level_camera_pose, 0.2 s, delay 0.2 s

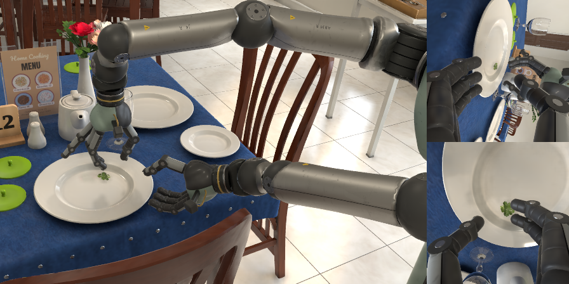R -177 661 949, 1 100 -1, -91 0 -42, 38, tips 0 -29 145, 23 26 146, 0 26 146, -23 103 129. L -65 654 846, -88 38 27, -36 -93 12, 46, tips 0 33 145, 23 -31 147, 0 -31 147, -23 -31 147. Camera 731, 5 53 84, 100 -9 0
R456665487501600499409500458038t500500500i500500500m500500500r500500500 L484664461412538527464407512046t500500500i500500500m500500500r500500500

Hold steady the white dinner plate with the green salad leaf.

Rt500501500 L482666461412538527464407512046m500499500r500499500
